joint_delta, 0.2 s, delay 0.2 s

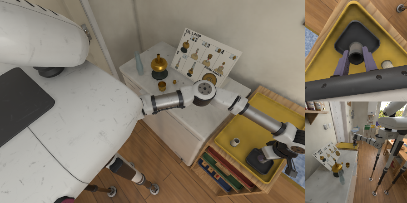R joints 35 94 103 57 79 81 -133, 549 -591 66, 0 0 -100, -68 73 0, 30. Torso joints 688. Base. Camera 131 -335 818, 40 42 -82, 62 -78 -9

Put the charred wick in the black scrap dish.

R500493504501504493498494 B500500500
